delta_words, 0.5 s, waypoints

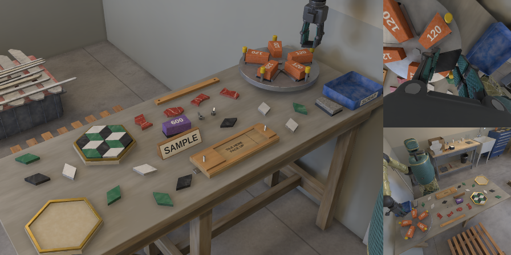R 483 842 1649, 1 100 0, 78 -1 -62, 42. Base. Camera 1039, 0 62 79, 100 0 0

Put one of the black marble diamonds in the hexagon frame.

R left 78 down 11 near 19 ccw 6 close 4 B500500500
